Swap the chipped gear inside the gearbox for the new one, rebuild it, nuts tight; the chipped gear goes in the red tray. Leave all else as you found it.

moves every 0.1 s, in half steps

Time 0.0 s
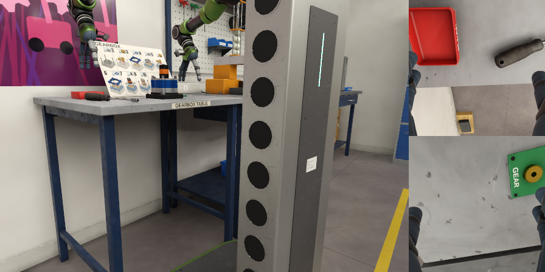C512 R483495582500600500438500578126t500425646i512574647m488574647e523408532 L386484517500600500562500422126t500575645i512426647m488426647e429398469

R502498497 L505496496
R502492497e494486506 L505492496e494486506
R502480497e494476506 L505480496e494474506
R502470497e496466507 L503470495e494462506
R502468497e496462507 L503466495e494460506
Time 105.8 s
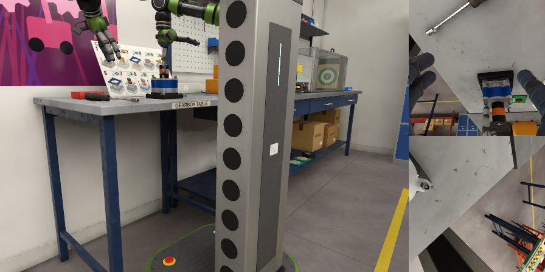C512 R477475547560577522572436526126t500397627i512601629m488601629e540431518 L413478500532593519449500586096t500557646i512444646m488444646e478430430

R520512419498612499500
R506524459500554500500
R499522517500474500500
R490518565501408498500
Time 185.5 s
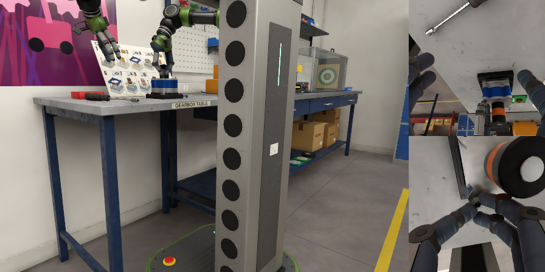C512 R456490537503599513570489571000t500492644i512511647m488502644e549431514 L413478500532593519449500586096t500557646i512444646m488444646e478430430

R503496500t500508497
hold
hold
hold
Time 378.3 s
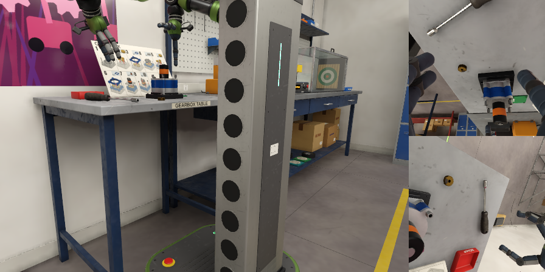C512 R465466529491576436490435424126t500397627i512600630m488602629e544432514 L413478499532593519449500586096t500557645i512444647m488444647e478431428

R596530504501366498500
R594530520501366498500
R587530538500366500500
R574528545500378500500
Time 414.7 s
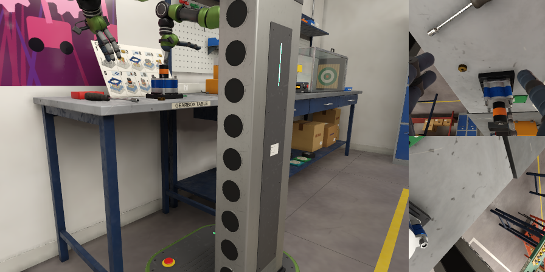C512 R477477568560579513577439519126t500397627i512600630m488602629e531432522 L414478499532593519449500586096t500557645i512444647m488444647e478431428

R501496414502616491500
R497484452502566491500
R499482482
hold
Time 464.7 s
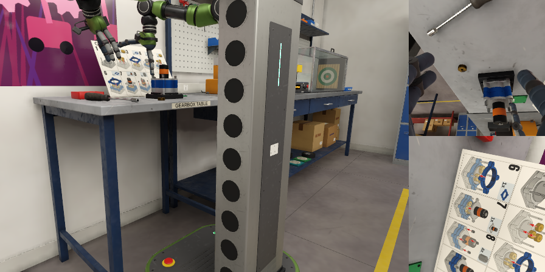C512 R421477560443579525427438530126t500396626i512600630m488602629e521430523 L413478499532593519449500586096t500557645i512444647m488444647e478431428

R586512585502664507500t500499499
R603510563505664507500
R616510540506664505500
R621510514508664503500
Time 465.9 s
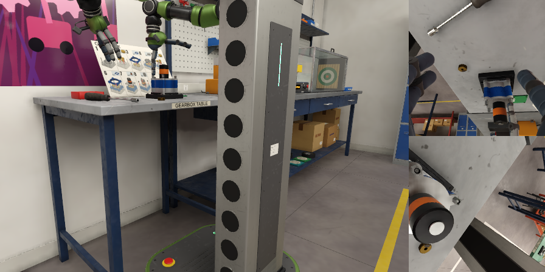C512 R465477552561579503579439507126t500397627i512600630m488602629e525431522 L414478499532593519449500586096t500557645i512444647m488444647e478431428

R502482468t500498498
hold
Rt500499499
Rt500499500
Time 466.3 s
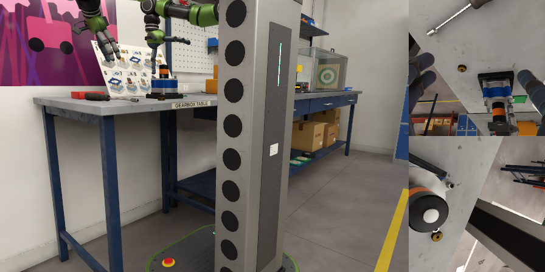C512 R465475548564577492576436491126t500397627i512600630m488602629e524431522 L413478499532593519449500586096t500557645i512444647m488444647e478431428

Rt500499500
Rt500501501
hold
Rt500501500
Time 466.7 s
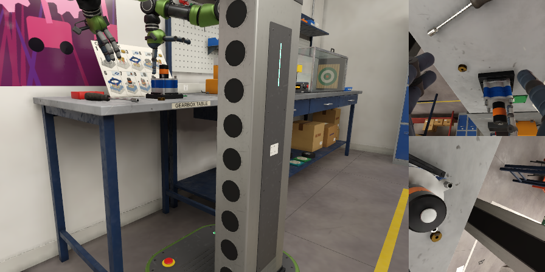C512 R465475548564576492576435491126t500397627i512600630m488602629e524431522 L413478499532593519449500586096t500557645i512444647m488444647e478431428

R502498520500474500500
R498498554500426500500
R488498587500380500500
R467500601500354500500
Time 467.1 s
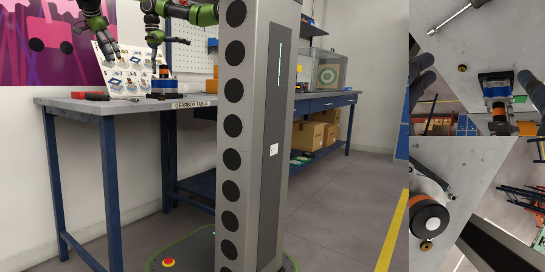C512 R465475555563576512575435515126t500399628i512600630m488602629e524431522 L413478499532593519449500586096t500557645i512444647m488444647e478431428

R443500598500344500500
R423500585500340503500
R405500565500340503500
R394500541500340503500
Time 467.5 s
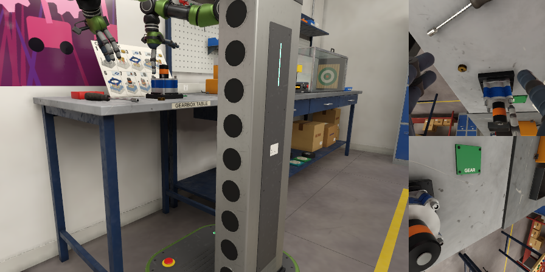C512 R453475571531577556537436567126t500399628i512600630m488602629e523431522 L413478499532593519449500586096t500557645i512444647m488444647e478431428

R385500517500340500500
R383500490500338500500
R388498465500338500500
R399498441499338502500
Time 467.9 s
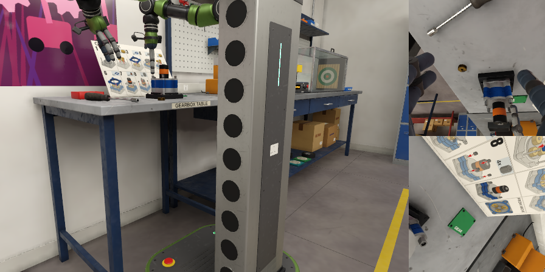C512 R433475572476577559470436571126t500399628i512600630m488602629e522430522 L413478499532593519449500586096t500557645i512444647m488444647e478431428

R416498419499340502500
R435500401499340502500
R460498389499340502500
R485498384499340502500
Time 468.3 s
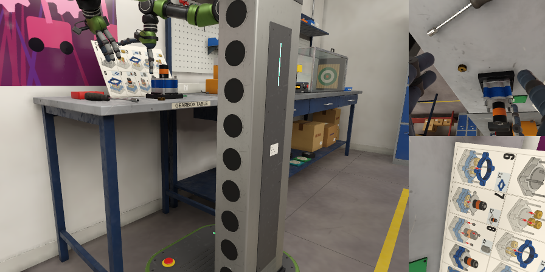C512 R420475557439577517426436521126t500399628i512600630m488602629e522430522 L413478499532593519449500586096t500557645i512444647m488444647e478431428

R511498382499340502500
R536500386500340500500
R559500396500340500500
R582500412500340500500
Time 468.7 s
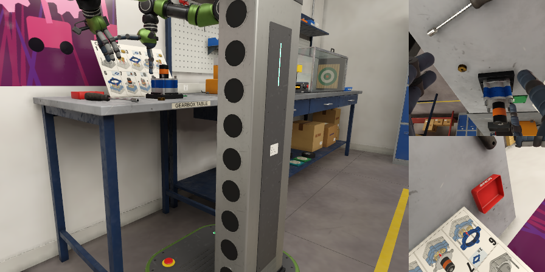C512 R423475537448577463437436455126t500399628i512600630m488602629e523430522 L413478499532593519449500586096t500557645i512444646m488444647e478431428

R599500433500340500500
R614500455500338500500
R619498481498338499500
R621498508498338499500
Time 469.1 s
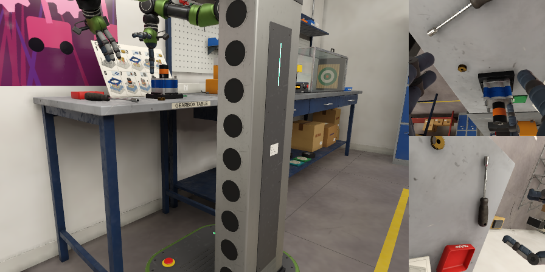C512 R441475527496577436496436423126t500399628i512600630m488602629e524431522 L413478499532593519449500586096t500557645i512444647m488444647e478431428

R615498535498340499500
R604498559500340500500
R579506562500366500500
R547518544500414500500
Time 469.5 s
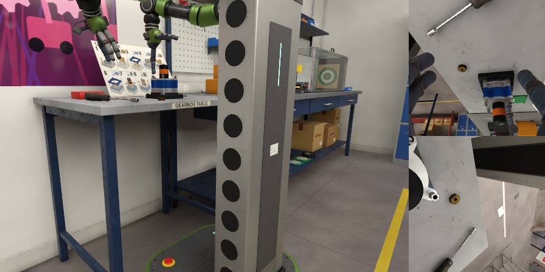C512 R459475535547577456556436448126t500399628i512600630m488602629e524431522 L413478499532593519449500586096t500557645i512444647m488444647e478431428

R509524505501486498500
R469518465501562498500
R436514442500618497500t500497498
R410512442497648498500t500496497
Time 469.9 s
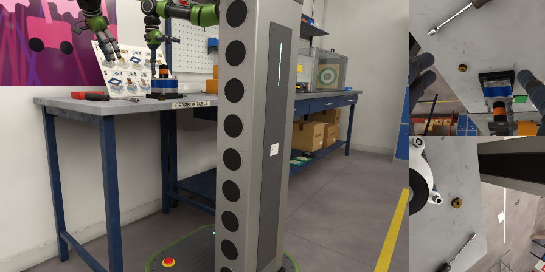C512 R457477532540578452550438440126t500400629i512600630m488602629e525431521 L414478499532593519449500586096t500557645i512444647m488444647e478431428

R394512460494658498500
R386510484493660499500t500496496
R382510511491662498500
R389508538490662500500t500497497
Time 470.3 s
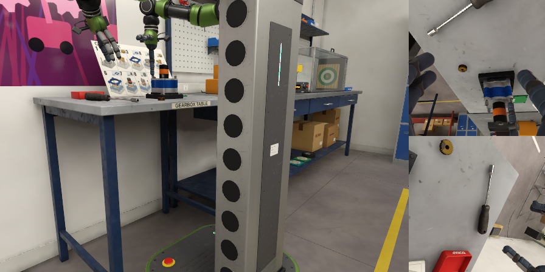C512 R438477527488579440487439422126t500397627i512600630m488602629e524431521 L413478499532593519449500586096t500557645i512444647m488444647e478431428

R399510561492662501500
R419508581492662504500
R439510597493662505500
R462508610495664506500
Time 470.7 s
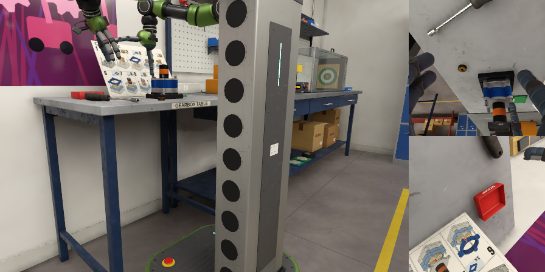C512 R422477540445579472431438462126t500396626i512600630m488602629e522430522 L413478499532593519449500586096t500557645i512444647m488444647e478431428

R487510617495664506500
R514510618497664508500
R541508613498664509500
R565508602501664508500
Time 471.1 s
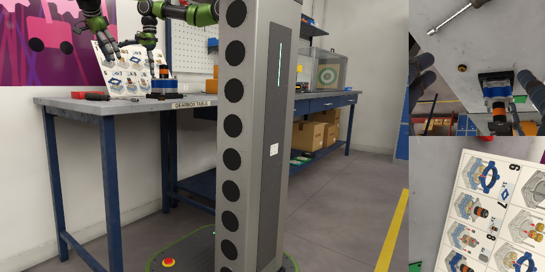C512 R421477560443579525427438530126t500396626i512600630m488602629e521430523 L413478499532593519449500586096t500557645i512444647m488444647e478431428

R586510585502664507500t500500499
R602510565503664505500t500500499
R613508541506664505500t500500499
R618508519508664503500t500498498
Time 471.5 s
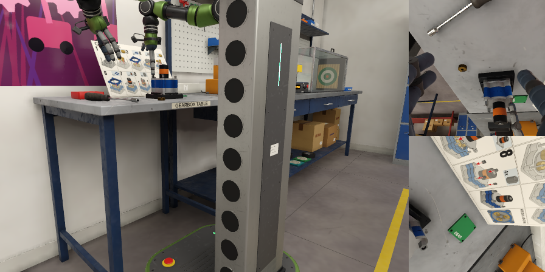C512 R436477572485579559478439576126t500398628i512600630m488602629e521430523 L414478499532593519449500586096t500557645i512444647m488444647e478431428

R619508494509664502500
R614510468509664502500
R604508442508664499500
R590508418510664497500t500497498
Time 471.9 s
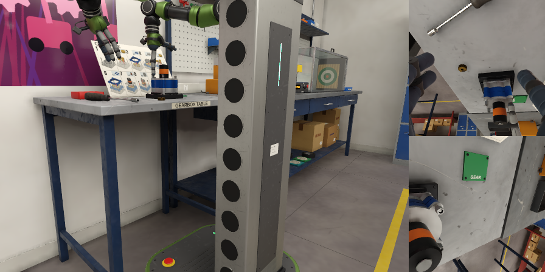C512 R456477569536579549545439565126t500398627i512600630m488602629e523431522 L414478499532593519449500586096t500557645i512444647m488444647e478431428

R569506402508666493500
R545508388505666494500t500498498
R522500400505638494500
R509488433504590495500t500500499
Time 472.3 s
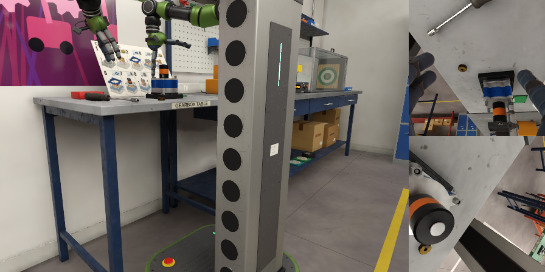C512 R465477552562578503578438507126t500396626i512600630m488602629e525431522 L413478499532593519449500586096t500557645i512444647m488444647e478431428

R505480468
hold
Rt500498499
Rt500498498
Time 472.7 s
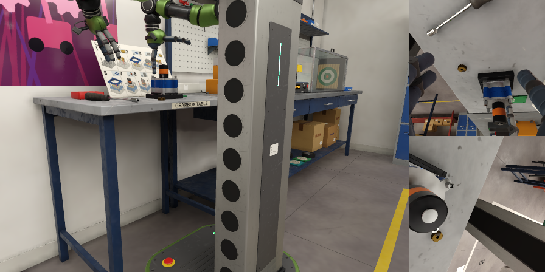C512 R465475548563577493577436491126t500397627i512600630m488602629e525431522 L413478499532593519449500586096t500557645i512444647m488444647e478431428

hold
Rt500501500
R502500504500494500500
R498498534500454500500
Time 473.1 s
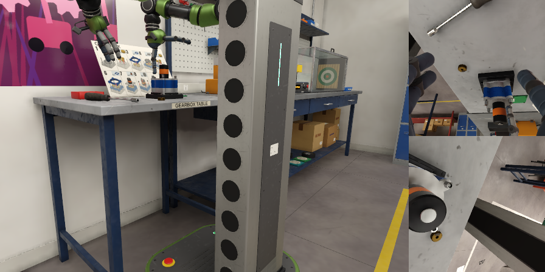C512 R465475548564577493576436491126t500400629i512600630m488602629e524431522 L413478499532593519449500586096t500557645i512444647m488444647e478431428

R491494567501408498500
R475492590501372498500
R457492593500356500500
R437492583500350500500
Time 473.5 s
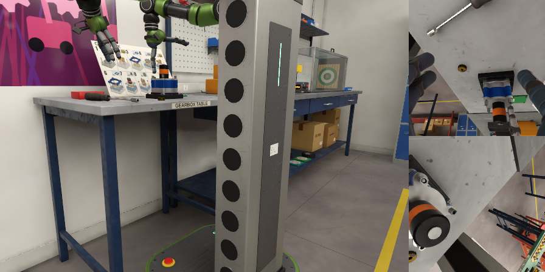C512 R462474561558576529568435535126t500400629i512600630m488602629e523431522 L413478499532593519449500586096t500557645i512444646m488444647e478431428

R418490565500348500500
R405490540500348500500
R398492514500350500500
R399494487499350502500
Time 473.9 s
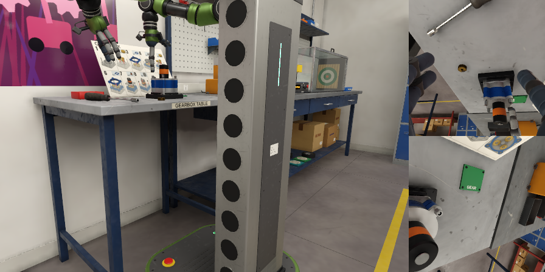C512 R447473570517577562518436574126t500400629i512600630m488602629e522430522 L413478499532593519449500586096t500557645i512444647m488444647e478431428

R401494461499350502500
R409494434499348502500
R424496412499348502500
R443498394500348500500
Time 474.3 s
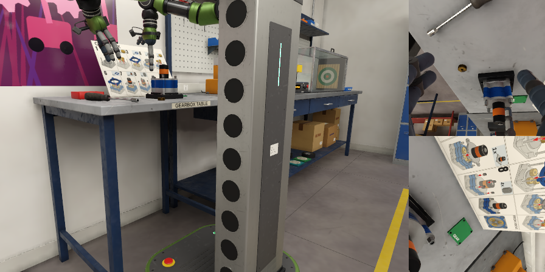C512 R430472562465577553457436564126t500400629i512600630m488602629e525431520 L413478499532593519449500586096t500557645i512444647m488444647e478431428

R463498382500350500500
R486496375499350502500
R510498371499350502500
R534498372499348502500
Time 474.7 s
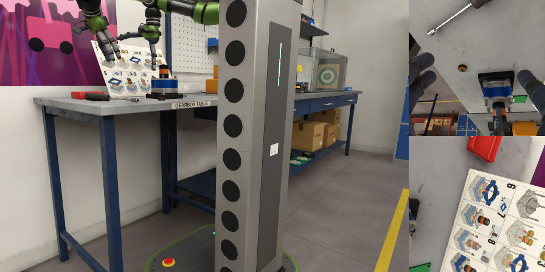C512 R425472541437577509424436510126t500400629i512600630m488602629e530432518 L413478499532593519449500586096t500557645i512444647m488444647e478431428

R558502378500348500500
R577502390500348500500
R591502406498350499500
R603504424498350499500
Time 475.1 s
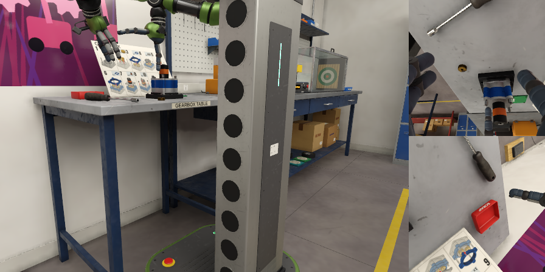C512 R436472521451577459442436449126t500400629i512600630m488602629e535432517 L413478499532593519449500586096t500557645i512444647m488444647e478431428

R612504445498350499500
R617504467498348499500
R619504491498348499500
R616504515498348499500
